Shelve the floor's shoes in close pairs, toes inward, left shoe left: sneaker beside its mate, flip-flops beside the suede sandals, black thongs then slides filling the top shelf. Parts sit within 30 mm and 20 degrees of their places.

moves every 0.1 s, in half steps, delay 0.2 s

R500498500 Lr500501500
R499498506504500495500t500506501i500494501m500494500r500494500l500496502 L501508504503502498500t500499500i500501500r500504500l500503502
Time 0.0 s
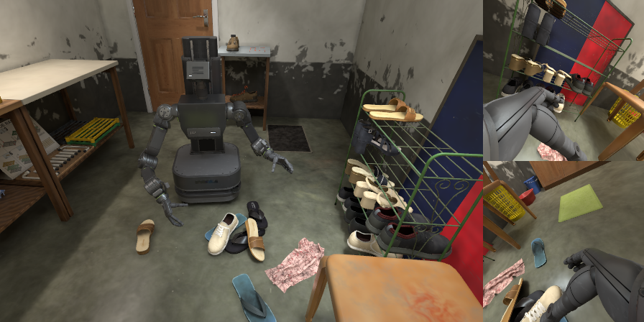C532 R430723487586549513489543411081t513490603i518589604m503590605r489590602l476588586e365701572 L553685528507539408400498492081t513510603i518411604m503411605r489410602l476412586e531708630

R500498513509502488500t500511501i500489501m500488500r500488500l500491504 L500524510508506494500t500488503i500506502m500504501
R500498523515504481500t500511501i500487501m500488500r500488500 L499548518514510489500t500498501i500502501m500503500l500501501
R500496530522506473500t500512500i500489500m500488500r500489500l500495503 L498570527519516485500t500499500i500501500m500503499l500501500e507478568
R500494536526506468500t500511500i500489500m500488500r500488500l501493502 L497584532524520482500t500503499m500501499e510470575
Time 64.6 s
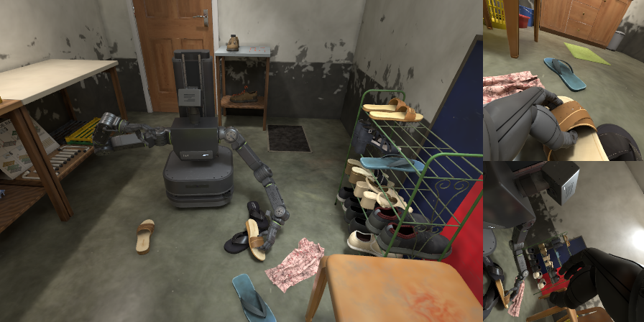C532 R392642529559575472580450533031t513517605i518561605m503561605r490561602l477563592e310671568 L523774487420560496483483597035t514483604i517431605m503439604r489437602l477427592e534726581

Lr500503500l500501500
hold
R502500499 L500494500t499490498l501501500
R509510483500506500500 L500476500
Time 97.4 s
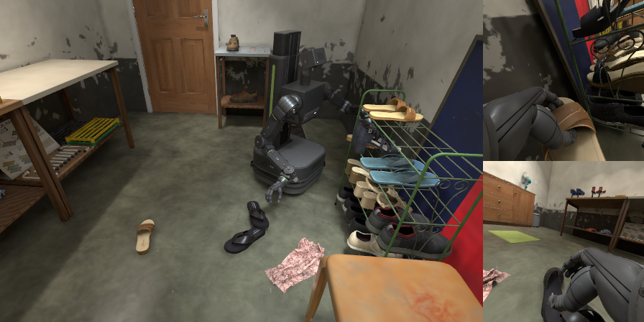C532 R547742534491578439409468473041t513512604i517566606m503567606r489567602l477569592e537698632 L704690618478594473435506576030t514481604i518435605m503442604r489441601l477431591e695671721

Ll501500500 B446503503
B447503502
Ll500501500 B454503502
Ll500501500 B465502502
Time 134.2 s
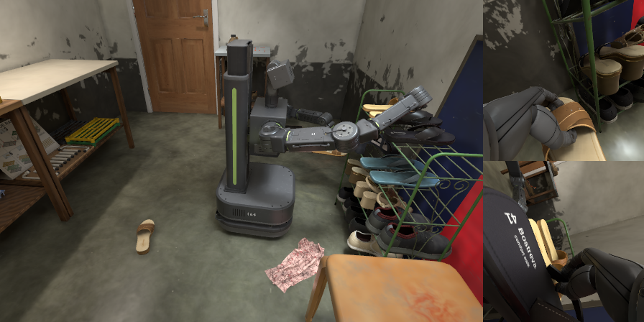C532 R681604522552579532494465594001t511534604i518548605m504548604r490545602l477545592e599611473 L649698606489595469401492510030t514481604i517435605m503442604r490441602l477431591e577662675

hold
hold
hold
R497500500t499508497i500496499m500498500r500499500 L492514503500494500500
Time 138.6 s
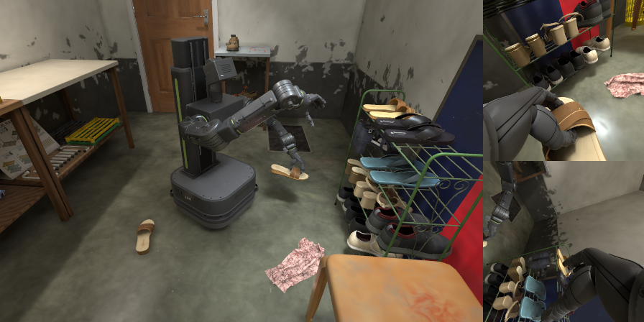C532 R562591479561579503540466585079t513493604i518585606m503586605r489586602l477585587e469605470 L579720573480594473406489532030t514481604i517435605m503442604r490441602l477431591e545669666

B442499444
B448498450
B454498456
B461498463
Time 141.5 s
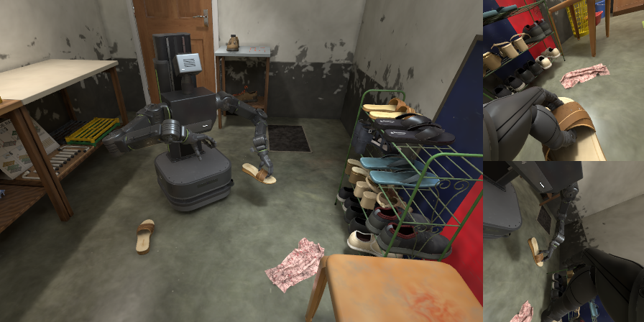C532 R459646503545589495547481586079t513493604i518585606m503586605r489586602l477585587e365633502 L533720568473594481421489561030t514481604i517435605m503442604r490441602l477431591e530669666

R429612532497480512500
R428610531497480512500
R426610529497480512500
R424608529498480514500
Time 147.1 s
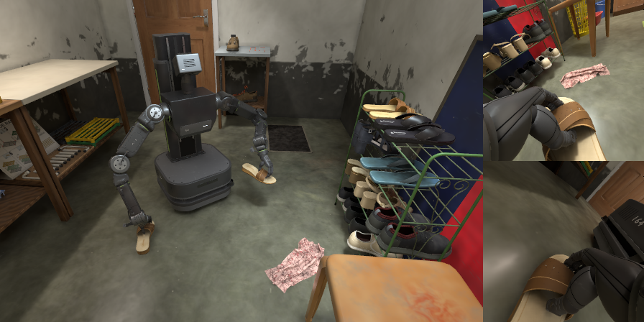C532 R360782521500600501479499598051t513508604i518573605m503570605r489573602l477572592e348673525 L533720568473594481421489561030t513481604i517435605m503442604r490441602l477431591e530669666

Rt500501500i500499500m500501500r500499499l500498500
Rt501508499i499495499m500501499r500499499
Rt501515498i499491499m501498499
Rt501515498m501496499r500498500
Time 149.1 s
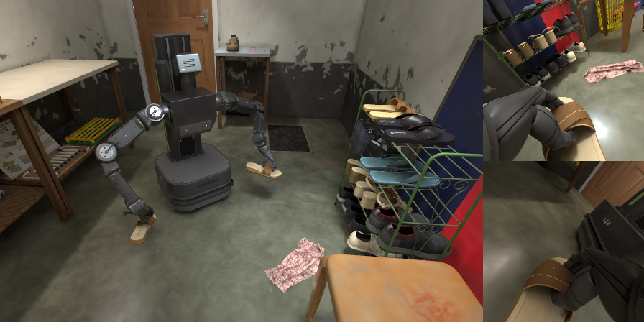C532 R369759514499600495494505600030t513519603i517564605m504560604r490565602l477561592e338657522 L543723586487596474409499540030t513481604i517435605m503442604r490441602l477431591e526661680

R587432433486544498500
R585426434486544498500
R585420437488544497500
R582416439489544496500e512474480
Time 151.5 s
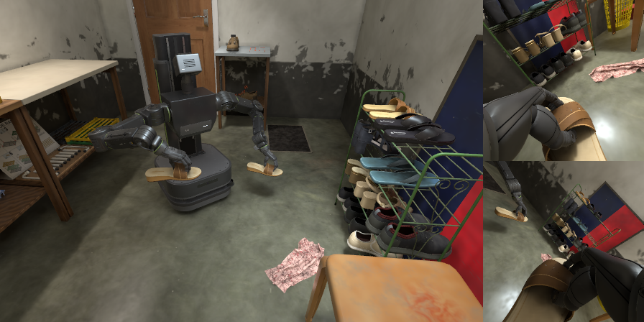C532 R438649481516599498598484511029t513520603i519564605m503560604r489564602l477561592e346631510 L545723589490596473407500537030t513481604i517435605m503442604r490441602l477431591e524660682

R506460511
hold
hold
hold
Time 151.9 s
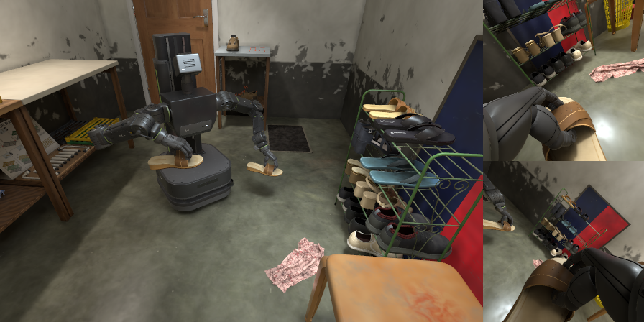C532 R440638484522598502598478503029t512520603i519564605m503560604r489564602l477561592e347629510 L545723589490596473407500537030t513481604i517435605m503442604r490441602l477431591e524660682

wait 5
R498496501 L498496501
R498488501t501506499r501497499e498486501 L498488501e502486499
R500476503e498474501 L500476500e503474498
R500462503e498460501 L500462500e503462498
R498450501e500454500 L500452500e503452500
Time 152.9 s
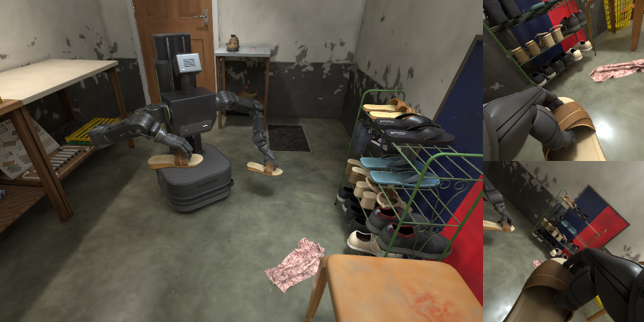C532 R440637484522598502598478503029t513520603i519564605m503560604r489564602l477561592e347628510 L545722589490596473407500537030t513481604i517435605m503442604r490441602l477431591e524660682

R498440501e502446499 L498440501e503444500
R498432501e503444498 L498432501e504438502
R498436501e503444498 L500436500e503440500
R498442501e502446499 L501442502e503444500
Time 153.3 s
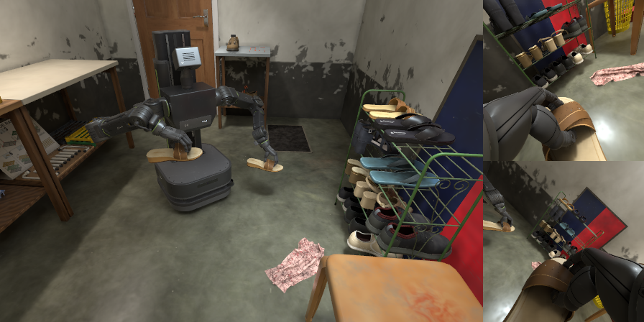C532 R440628484522598502598478503029t513520603i519564605m503560604r490564602l477561592e347620510 L545714589490596473407500537030t513481604i517435605m503442604r490441602l477431591e524652682

R500450500e500450500 L501450502e502450499
R498450501e500452500 L500450500e502450499
R498446501e500450500 L498448501e502448499
R498448501e500450500 L498448501e502448499
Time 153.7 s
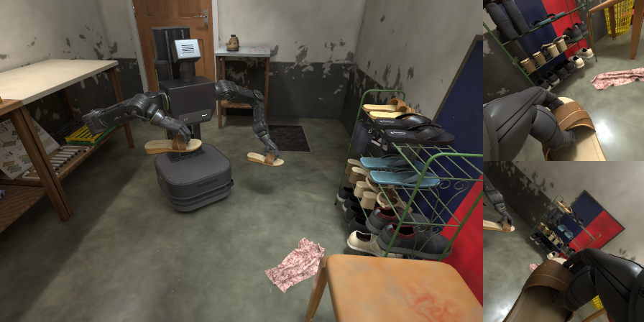C532 R440618484522598502598478503029t513520603i519564605m503560604r490564602l477561592e347611510 L545704589490596473407500537030t513481604i517435605m503442604r490441602l477431591e524642683

R500446503e502450499 L498446501e502448499
R500450500e500450500 L500450500e502450499
R498448501e500450500 L500448500e502450499
R498448501e500450500 L501448502e502450499
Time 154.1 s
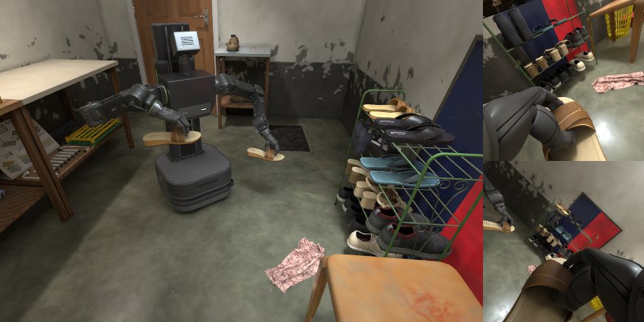C532 R440609484522598502598478503029t513520603i519564605m503560604r490564602l477561592e347602510 L545695589490596473407500537030t513481604i517435605m503442604r490441602l477431591e524634683

R498450501e500452500 L500450503e500450500
R500450503t499506500i499493499m501499501e500452500 L498450501e500450500
R500448503e502450499 L498448501e502448499
R498448501e500450500 L500448500e502448499
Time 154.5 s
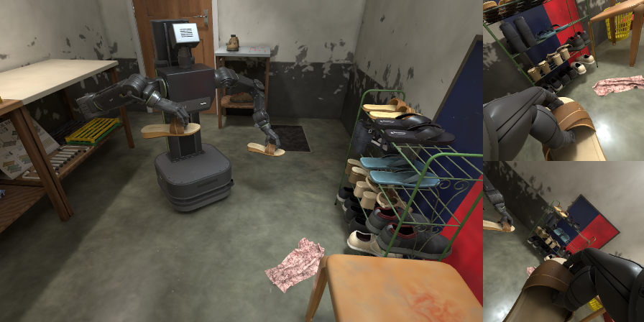C532 R440601484522598502598478503029t513520603i519564605m503560604r490564602l477561592e347593510 L545687589490596473407500537030t513481604i517435605m503442604r490441602l477431591e524625683

R498446501e500448500 L500446500e502446499
R498450501e498446501 L500450500e499448498
R498456501e498450501 L498458501e499454498
R498470501e498466501 L498470501e499468498
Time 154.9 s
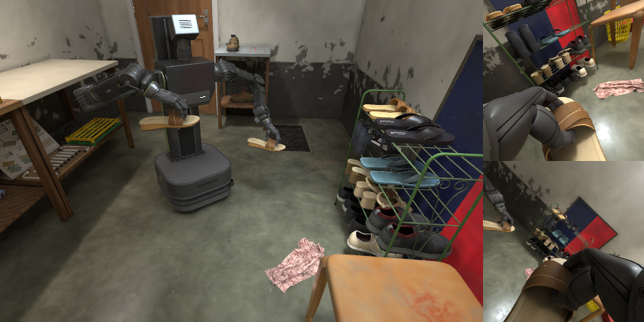C532 R440592484522598502598478503030t513519604i518564605m504559606r490564602l477561592e347585510 L545678589490596473407500537030t513481604i517435605m503442604r490441602l477431591e524616683

Re500482500 Le500484497
hold
Lt500492499
hold
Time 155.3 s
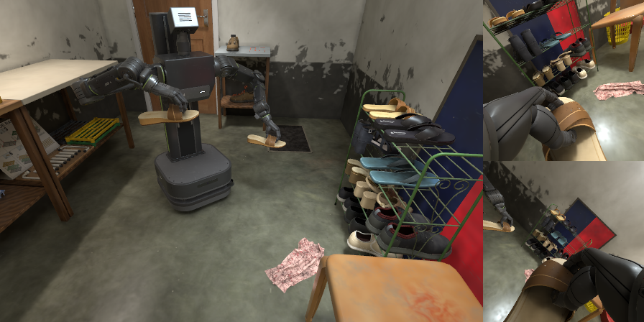C532 R440588484522598502598478503030t513519604i518564605m504559606r490564602l477561592e346578510 L545673589490596473407500537030t513481604i517435605m503442604r490441602l477431591e524610682

hold
B502501501
B507503504
R501496502 B513507509
B520511514
B528515518
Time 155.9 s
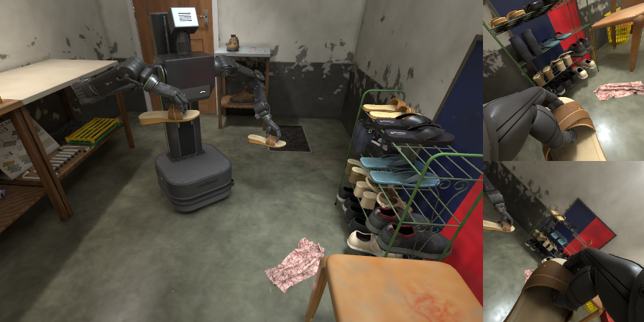C532 R441587483522597502597478503030t513519604i518564605m504559606r490564602l477561592e348578509 L546673589490596473407500536030t514481604i517435605m503442604r490441602l477431591e525610682

B534519522
B540522525
B545525529
L501498502 B549528532
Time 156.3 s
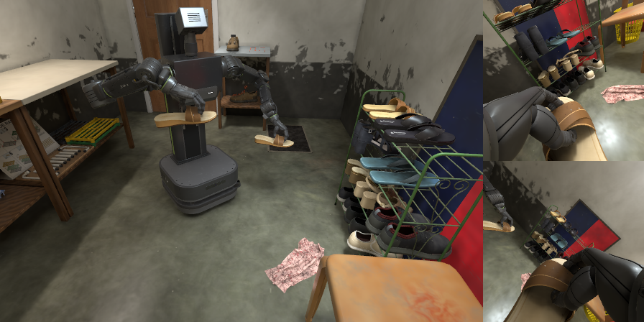C532 R460587478522598503597478508030t513519604i518564605m504559606r490564602l477561592e365578499 L559673589491596473405500531030t514481604i517435605m503442604r490441602l477431591e533610681

Lt499493499 B553530535
B556532537
B559533539
B561534540
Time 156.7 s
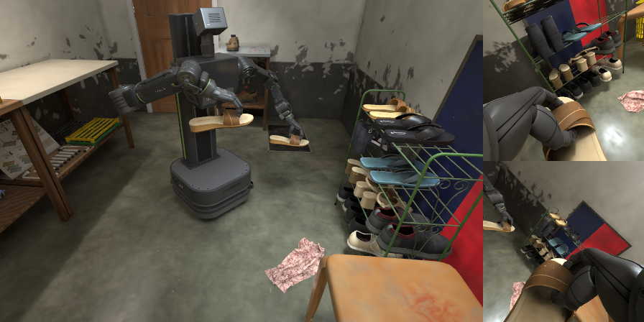C532 R495587472521598505596478518030t513519604i518564605m504559606r490564602l477561592e399578483 L583673592494596472402500522030t514481604i517435605m503442604r490441602l477431591e548610681

Rt500507499m500499499r499498500l501499500 B561535541
B561536540
B560535540
B559533539
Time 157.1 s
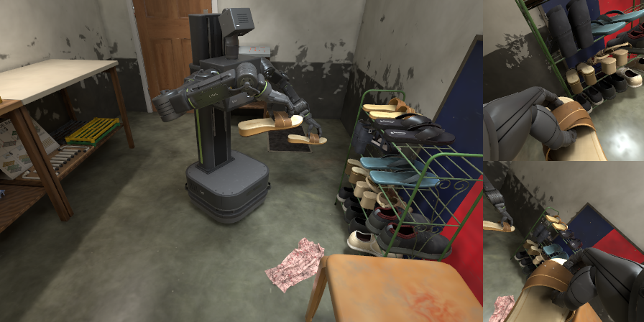C532 R540587468520598508593478529029t513519604i518564605m504559605r490564602l477561592e442578468 L612673598497596472401500510030t514481604i517435605m503442604r490441602l477431591e566610682

B557532537
B554530535
B549528533
B545525530
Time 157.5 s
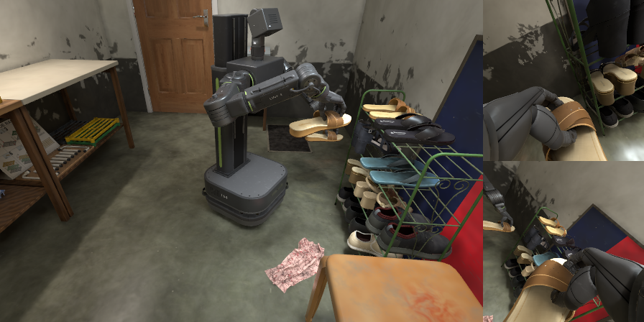C532 R583587470519598510589478540029t513520604i518564605m504559605r489564602l477561592e487578459 L640673608501596471400500498030t514481604i517435605m503442604r490441602l477431591e585610686

B540522526
B534519522
B528515518
B521511514
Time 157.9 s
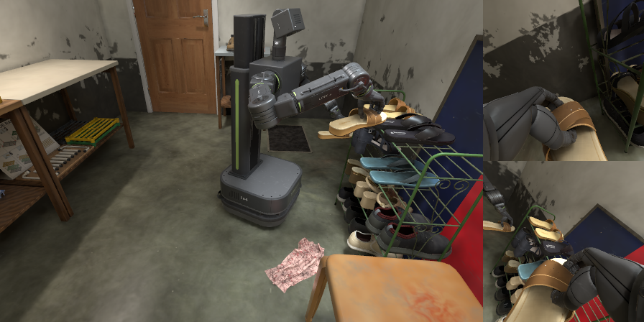C532 R617587476518598512585478548029t513520604i518564605m504559605r489564602l477561592e522578455 L661673618503596472401500489030t514481604i517435605m503442604r490441602l477431591e598610690

B514508509
B507504504
hold
hold
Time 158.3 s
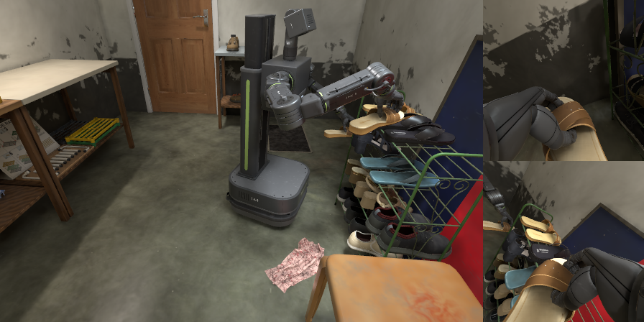C532 R633587479518598513583478552029t513520604i518564605m504559605r489564602l477561592e538578454 L670673623504596472401500485030t514481604i517435605m503442604r490441602l477431591e604610693

hold
hold
hold
hold
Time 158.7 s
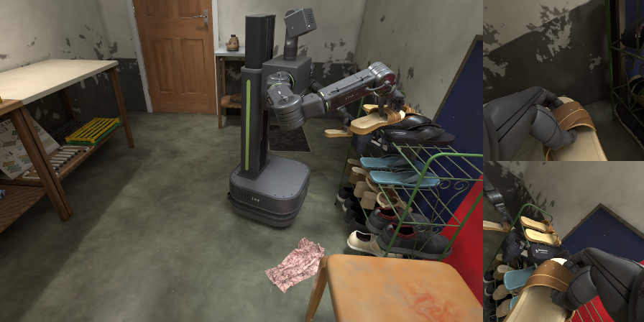C532 R633587479518598513583478552029t513520604i518564605m504559605r489564602l477561592e539578454 L671673623505596472401500485030t514481604i517435605m503442604r490441602l477431591e605610693

R502496499
R515486491500508503500
R535476480499516506500
R558466467498526507500
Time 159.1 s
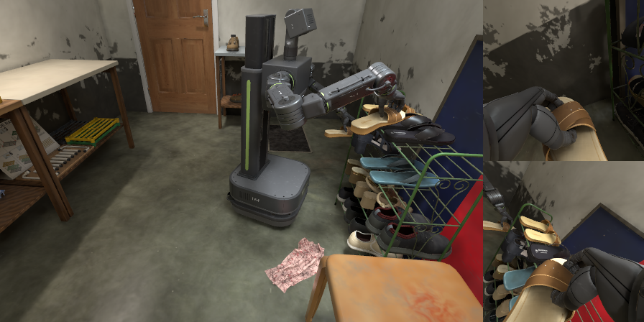C532 R634587479518598513583478552029t513520604i518564605m504559605r489564602l477561592e539578454 L671673623505596472401500485030t514481604i517435605m503442604r490441602l477431591e605610693

R577462458497532510500
R590462453497538510500i500493499r501497500
R598470450497540510500
R599488448499542508500e592470527
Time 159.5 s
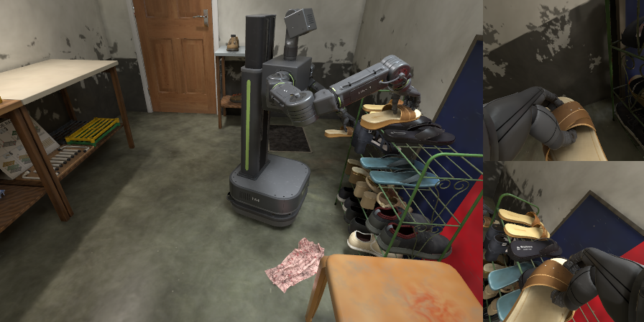C532 R644582473515598510591483538029t513520604i518564605m504559605r489564602l477561592e549575455 L671673623505596472401500485030t514481604i517435605m503442604r490441602l477431591e605610693

R599510448501542507500e584478531
R596536454501540504500e574492531
R591558457502536503500e570504532
R583570466503528500500
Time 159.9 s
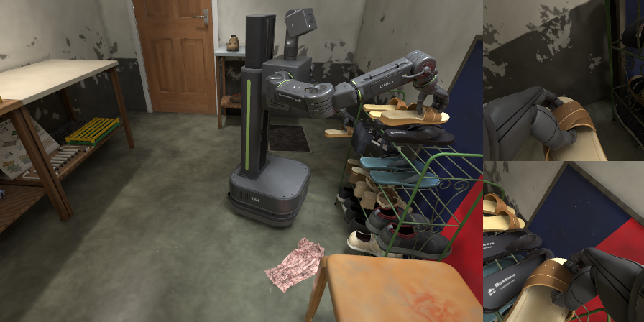C532 R662581464511599508598488515029t513520604i518564605m504559605r490564602l478561592e565570460 L671673623505596472401500485030t514481604i517435605m503442604r490441602l477431591e605610693

R576574474502520499500
R565576483500512500500
R554574488
R536566495
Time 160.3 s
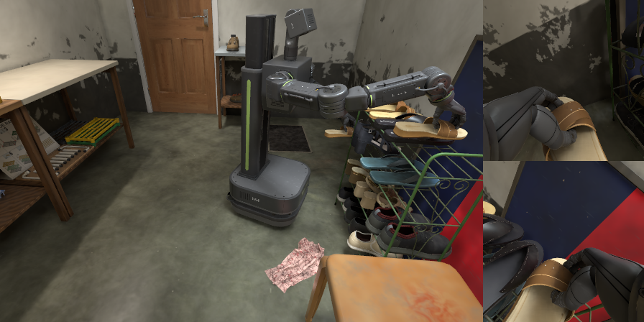C532 R677593458511599508599489499029t513520604i518564605m504559605r490564602l478561592e577572465 L671673623505596472401500485030t514481604i517435605m503442604r490441602l477431591e605610693

R520556497499502498500
R507546499
R502536499
R500522500
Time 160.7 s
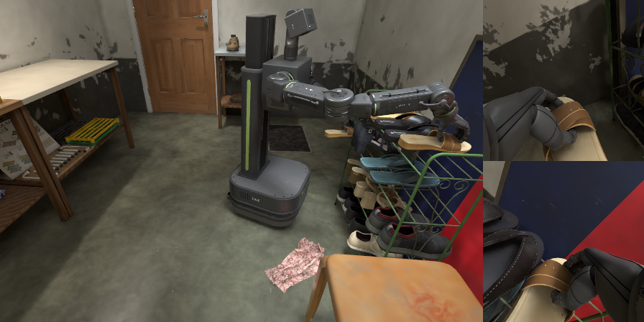C532 R683605457511599508599489498029t513520604i518564605m504559605r490564602l478561592e584577469 L671673623505596472401500485030t514481604i517435605m503442604r490441602l477431591e605610693

hold
hold
R496500501
hold
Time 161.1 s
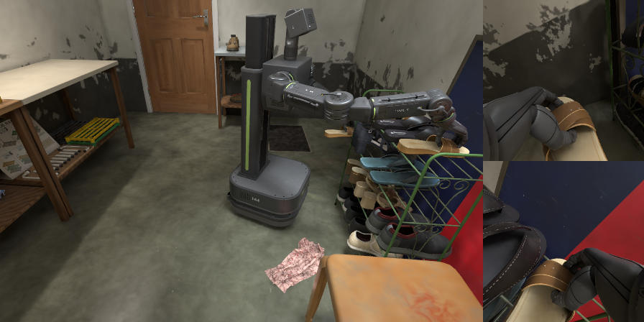C532 R684609457511599507599489497029t513520603i518564605m504559605r490563602l478560592e584579469 L671673623505596472401500485030t514481604i517435605m503442604r490441602l477431591e605610693

Ll501502500
R497500500t500504500i500494500m499500500l500500499 L500494497
Rt500501500i500498500m499500500r500499500l500500499 L509478488500504500500
R498498501t500499500i500500499m500501500r500501500l500501500 L518458474498508501500
Rt500498500i500501500m501501500r500502500 L531432458497512502500
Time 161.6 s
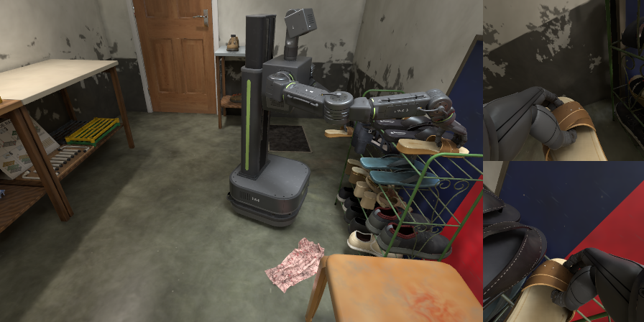C532 R683609457511599507599489497029t513520603i518564605m503559605r490563602l477560591e584579469 L671673623505596472401500485030t514481604i517435605m503442604r490441602l477432591e605610693

Rt500498500i500501500m501502500r500502500 L540414447496516501500
Rt500497500i500502500m500503500r500503500l501502500 L546400442496518501500
R497496500t500493501i500505500m500508500r500506500l500508500 L547394440496518501500l500503501
Rt500485501i500511500m500515500r500510500l500516499 L546388444496520501500
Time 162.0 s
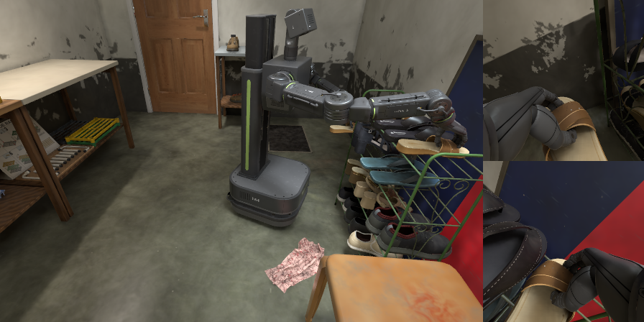C532 R684609458511599507599489497033t513518603i518567605m504561605r490566602l477561592e584579469 L677661616502595470400499492030t514481604i517435605m503442604r490441602l477432591e613606692

Rt500483501i499516500m500519500r500514500l499517498 L546384449496520501500l500502500
Rt500484500i499512500m500517499r500512500l500513497 L544382456494520502500l500501500
Rt500486500m500509500r500508500l500507497 L543378461494520502500
Rt500488499i500501500m500502500 L541374468494520502500l501502500
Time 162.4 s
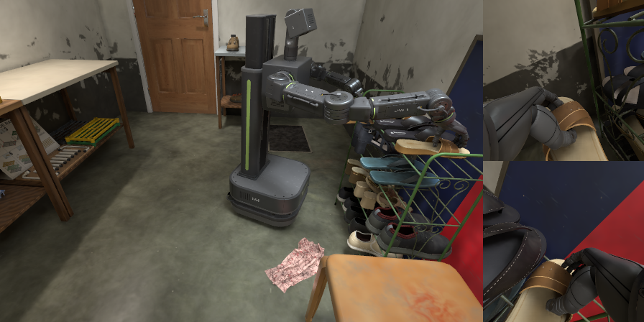C532 R683608458511599507599489497063t513504605i518582606m504579605r489579603l477579590e584579469 L685643606497595468400499504030t514481604i517435605m503442604r490441602l477432591e624600688

R497502500t500490498i500499500 L539372472496522501500l501502500e550486466
Rl499502499 L537372479496522501500e549464472
L533370487494520499500e544454476
Rt500498499 L532368496493518501500e542452475
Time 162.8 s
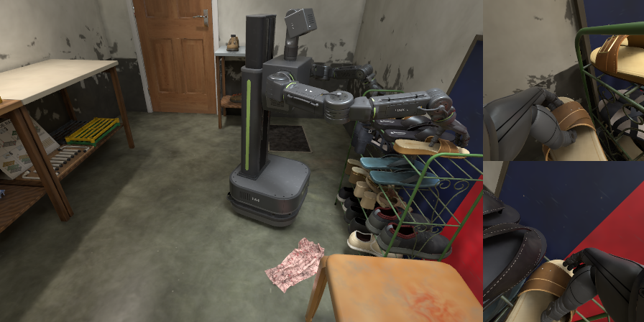C532 R684608458511599507599489497079t513492604i517584605m504584605r489584603l477581589e584579469 L692621600492594466401497516030t513481604i517435605m503442604r490441602l477432591e633600683

R497496500t499500500 L530366502494518502500e541454471
R495480496 L527366509496520501500e538452471
R492458496t499502501 L525366513496520501500e533442474
R486436495t500504501 L522372516496518501500
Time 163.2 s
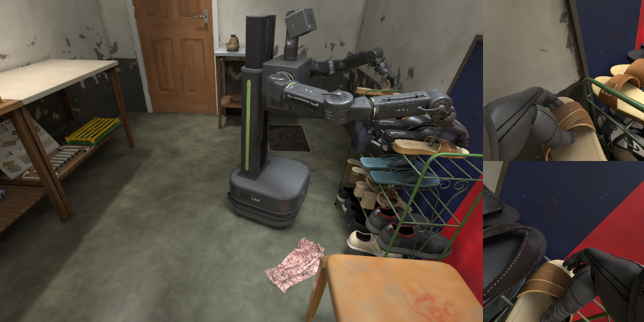C532 R683608458511599507599489497081t513490603i517583605m504584605r489584603l477582589e584579469 L698599600487592464404497528030t513481604i517435605m503442604r490441602l477431591e640592678

R478422497e501482502 L519378518496516501500e516414485
R466412501e479458489 L515398516497514500500e504418492
R452406510500500497500t500501500 L512420516497510500500l500502500e498434497
R437406526498500494500 L506452511e501458494
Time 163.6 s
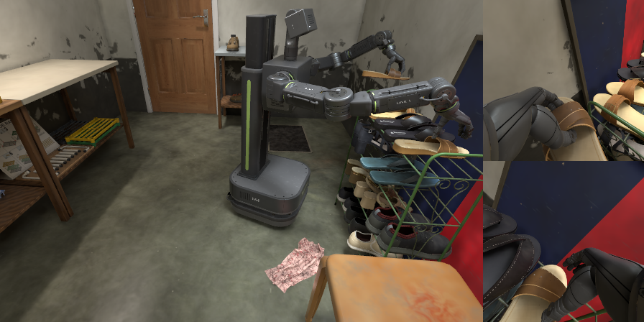C532 R681598457511599507599489497077t512494604i517583605m504584605r489584603l477582589e583576469 L702578602481591464408497539030t513481604i517435605m503442604r490441602l477431591e645580674

R425412540498500491500 L501476504
R418422554496502488500
R411432561497502487500 Ll500503501
R405450566496502485500
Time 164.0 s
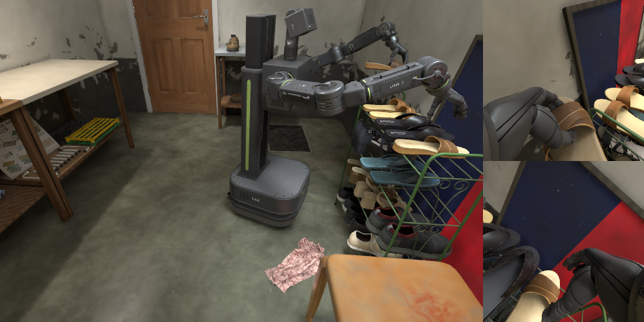C532 R671582461515599506599485497076t512495604i517583605m504584605r489584603l477582589e573569464 L703571604480591464409497542030t513481604i517435605m503442604r490441602l477432591e645571674

R403470568496502485500 Ll500502500
R412486563496500488500 Ll501501500
R423498554497500490500e432502487
R437506543498500491500
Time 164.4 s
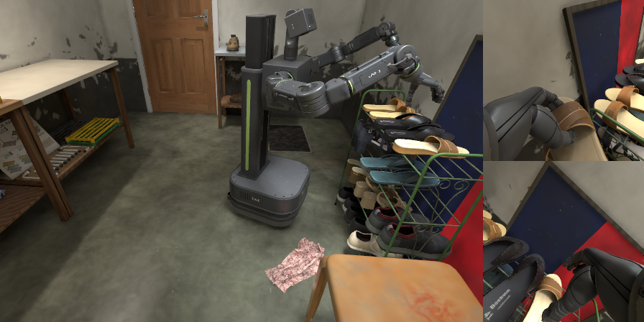C532 R655573472525597502597476496076t512495604i517583605m504584605r489584603l477582589e557568458 L703570604480591464409497542030t513481604i517435605m503442604r490441602l477432591e645571674

R451508535499500493500
R469506522 Ll500501500
R484502512
hold
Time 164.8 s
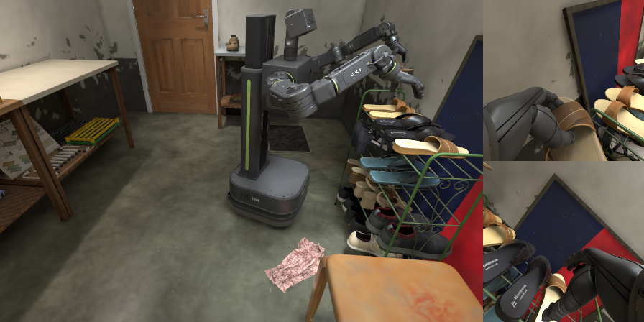C532 R645574480530595500595470496076t512495604i517583605m504584605r489584603l477582589e546569455 L703570604481591464409497542030t513481604i517435605m503442604r490441602l477431591e645571674

Ll500502500
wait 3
R497498500 Ll500502500
L494498499
hold
R497498500 Ll500503501
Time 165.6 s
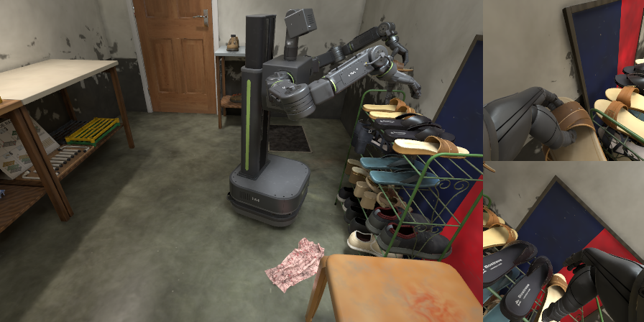C532 R644574481530595501595470496076t512495604i517583605m504584605r489584603l477582589e544569455 L703570604481591464409497542030t513481604i517435605m503442604r490441602l477431591e645571674

hold
hold
L498496501l501501500 B500498497
B501492486
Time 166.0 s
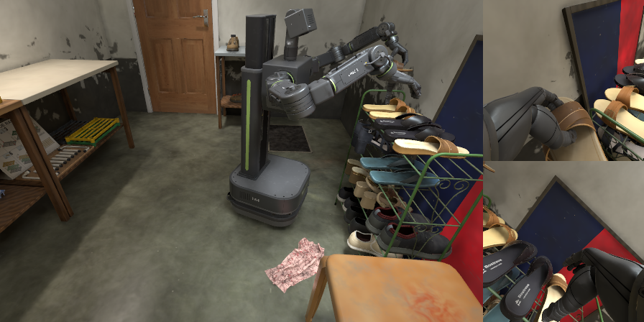C532 R644574481530595501595470496076t512495604i517583605m504584605r489584603l477582589e544569455 L703571604481591464409497542030t513481604i517435605m503442604r490441602l476432592e645571674

B502484472
B502475458
B503468446
Lt500493499 B503463437
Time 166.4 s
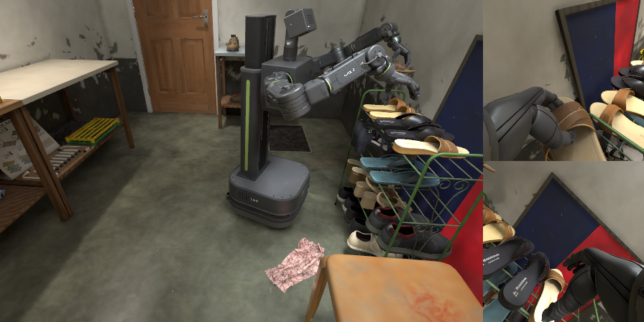C532 R638574474530596499595470492076t512495604i517583605m504584605r489584603l477582589e538569452 L703571595479591464411497546030t513481604i517436605m503442604r490441602l477431591e648571666

B503459431
B503457428
B503458428
B502460431
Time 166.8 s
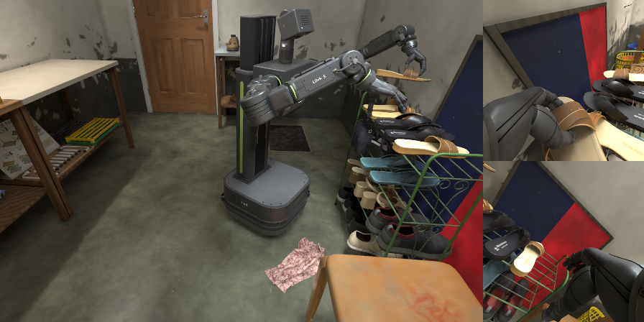C532 R610574444529596494592470475076t512495604i517583605m504584605r489584603l477582589e507569442 L695571551473591469421497561030t513481604i517436605m503442604r490441602l477431591e654571632

Ll500501500 B502464437
B502469447
B502476459
R502498503498500501500 B502484473
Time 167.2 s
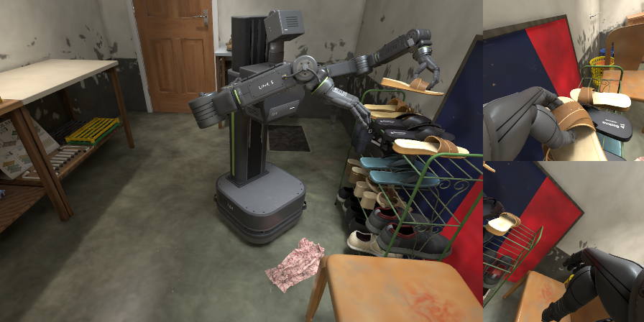C532 R571574418527595488585470456076t512495604i517583605m504584605r489584603l477582589e470569438 L676570505467591475435497576030t513481604i517436605m503442604r490441602l477431591e654571594

B501493487
hold
hold
hold
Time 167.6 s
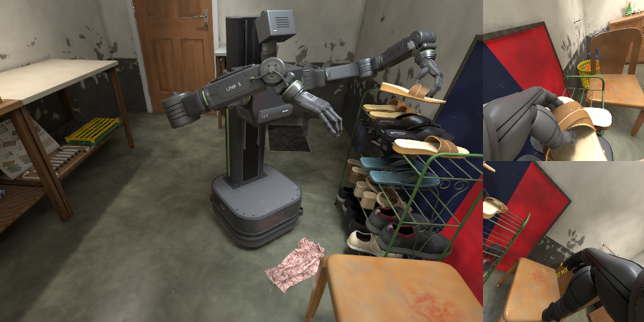C532 R552574410526595486581470449076t512495604i517583605m504584605r489584603l477582589e454569438 L665570486465591479442497582030t513481604i517435605m503442604r490441602l477431591e651571577

hold
L498502481500492500500
L502510460502482499500e502486476
L503518435502470499500e502476463
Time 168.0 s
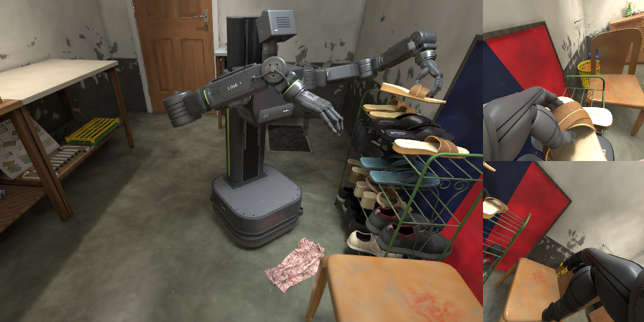C532 R553574410526596485581470449076t512495604i517583605m504584605r489584603l477582589e454569438 L666570487465591478442497582030t513481604i517436605m503442604r490441602l477431591e651571577

L502520418503462498500e501468449
L503524406503456498500e498464436
L505526402502454496500
L506528400504454495500e491466411
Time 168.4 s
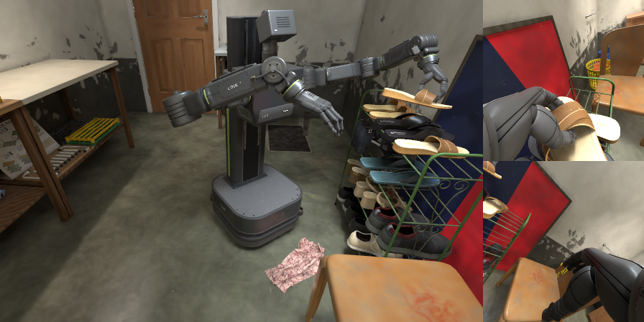C532 R553574410526596485581470449076t512495604i517583605m504584605r489584603l477582589e454569438 L667573477469591474431497572030t513481604i517436605m503442604r490441602l477431591e651568572

L504530398504454495500e487470404
L503530396504454495500e478466393
L503534396502454493500e470468389
L504534394502454493500e458472381
